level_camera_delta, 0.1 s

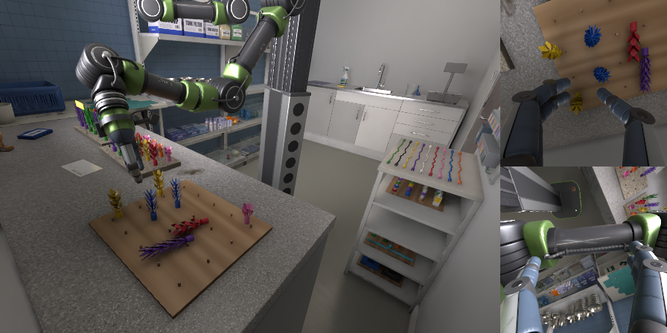R -243 -226 1254, 0 100 0, -91 0 -42, 126, tips 0 -75 146, 12 74 147, -12 74 147. L -258 277 496, 12 99 9, 48 2 -87, 39, tips 0 28 145, 12 -27 147, -12 -27 147. Base. Camera 1324, 3 45 89, 100 -6 0

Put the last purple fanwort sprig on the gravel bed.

R500500500 L542511441500488498501t500500500i500500500m500500500 B500500500
